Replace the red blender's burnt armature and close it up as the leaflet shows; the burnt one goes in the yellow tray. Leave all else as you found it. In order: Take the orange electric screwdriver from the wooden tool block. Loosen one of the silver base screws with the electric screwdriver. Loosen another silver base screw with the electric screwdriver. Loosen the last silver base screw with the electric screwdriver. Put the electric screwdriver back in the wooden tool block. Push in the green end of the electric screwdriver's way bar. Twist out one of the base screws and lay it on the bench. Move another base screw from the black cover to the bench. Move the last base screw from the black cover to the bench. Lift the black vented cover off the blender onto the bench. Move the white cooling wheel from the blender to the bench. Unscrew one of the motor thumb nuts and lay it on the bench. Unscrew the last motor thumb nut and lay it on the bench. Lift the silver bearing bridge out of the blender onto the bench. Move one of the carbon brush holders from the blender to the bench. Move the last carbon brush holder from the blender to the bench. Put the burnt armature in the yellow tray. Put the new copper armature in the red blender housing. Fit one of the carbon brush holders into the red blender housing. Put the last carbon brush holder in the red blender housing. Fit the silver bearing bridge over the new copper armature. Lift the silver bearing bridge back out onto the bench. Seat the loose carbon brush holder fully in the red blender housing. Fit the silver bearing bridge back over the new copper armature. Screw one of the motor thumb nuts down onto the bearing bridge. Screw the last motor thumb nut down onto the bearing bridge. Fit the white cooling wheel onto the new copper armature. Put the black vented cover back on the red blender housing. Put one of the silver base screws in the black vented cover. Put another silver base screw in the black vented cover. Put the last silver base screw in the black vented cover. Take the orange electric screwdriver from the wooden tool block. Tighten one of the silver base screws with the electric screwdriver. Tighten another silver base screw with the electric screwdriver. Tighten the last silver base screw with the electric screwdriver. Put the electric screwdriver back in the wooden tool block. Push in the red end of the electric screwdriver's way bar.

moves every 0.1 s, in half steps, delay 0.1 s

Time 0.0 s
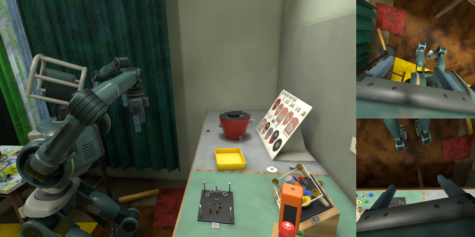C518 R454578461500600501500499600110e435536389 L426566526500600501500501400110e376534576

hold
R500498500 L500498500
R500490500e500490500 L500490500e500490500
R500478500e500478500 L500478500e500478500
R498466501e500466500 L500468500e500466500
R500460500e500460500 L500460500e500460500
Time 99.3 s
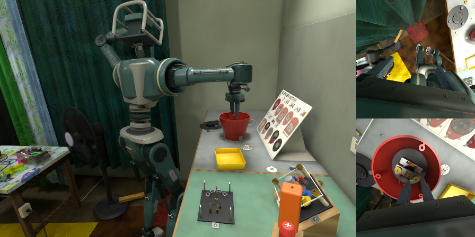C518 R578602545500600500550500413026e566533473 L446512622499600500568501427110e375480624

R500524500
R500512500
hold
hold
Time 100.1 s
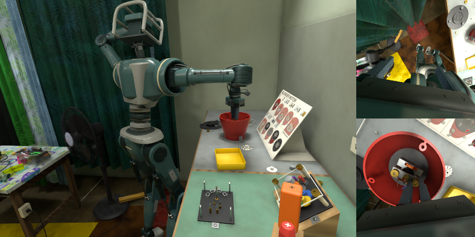C518 R578607545500600500550500413017e566534473 L446512622499600500568501427110e375480624

hold
hold
R498500501500470500500
R498500501501438502500
R498500501501422502500
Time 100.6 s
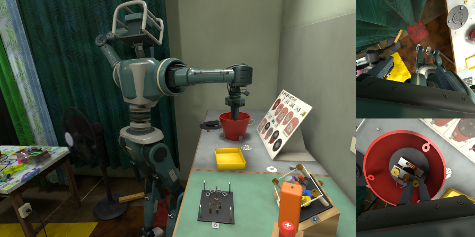C518 R578607545500600500561500421017e566534473 L446512622499600500568501427110e375480624

R498500501501422502500e502494499
R498500501503422501500
R498500501501428502500
R498500501501454502500
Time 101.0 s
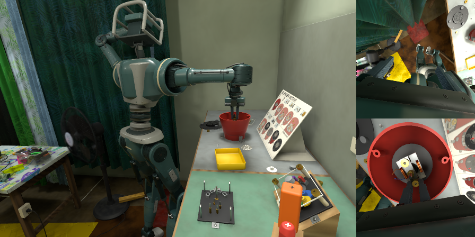C518 R578607545500600500594500466017e566534474 L446512622499600500568501427110e375479624

R498502501500482500510
R498502501500496500505
hold
R502500499501502502500
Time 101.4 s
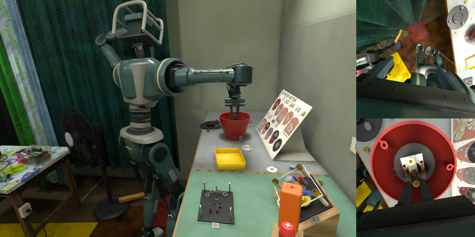C518 R578607545500600500598500480022e566534474 L446512622499600500568501427110e375480624

R501498497
R492498488
R487500484
R494500509
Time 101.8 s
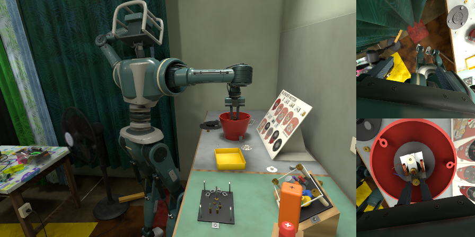C518 R577607544499600500598501479022e566534473 L446512622499600500568501427110e375480624

R502500535
R512500536
R515500512
R506500477
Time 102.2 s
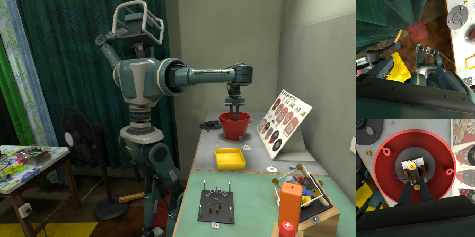C518 R579607548499600500598501479022e567534476 L446512622499600500568501427110e375480624

R494500454
R486502464
R485502491
R492500527
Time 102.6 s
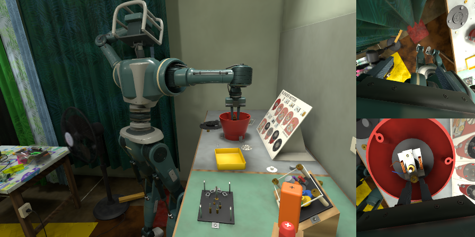C518 R577607542499600501598501479022e565534470 L446512622499600500568501427110e375480624

R504500546e518496546
R511500538e514494536
R514500510
R508498476
